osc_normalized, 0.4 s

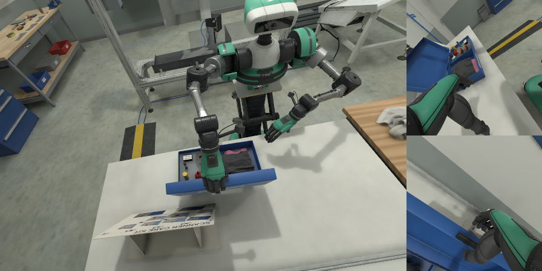R 680 -360 1150, -8 0 -100, 100 -5 -8, 62, tips 15 8 124, 21 85 125, 4 85 125, -13 86 122, -28 88 109. L 411 -19 968, 1 1 -100, -12 99 1, 96, tips 15 12 123, 21 -106 124, 4 -106 125, -13 -106 122, -28 -103 103. Base. Camera 974 -364 1781, -62 -4 -78, 12 98 -14

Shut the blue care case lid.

[-0.063, 0.001, -0.221, 0.000, 0.000, 0.000, -0.29, 0.000, 0.000, 0.000, 0.000, 0.000, 0.000, 0.000, 0.000, 0.000, 0.000, 0.000, 0.000, 0.000, 0.000, 0.000, -0.006, 0.092, -0.009, -0.015, 0.004, 0.061, -1.00, 0.000, 0.000, 0.000, 0.000, 0.000, 0.000, 0.000, 0.000, 0.000, 0.000, 0.000, 0.000, 0.000, 0.000, 0.000, 0.000, 0.000, 0.000]
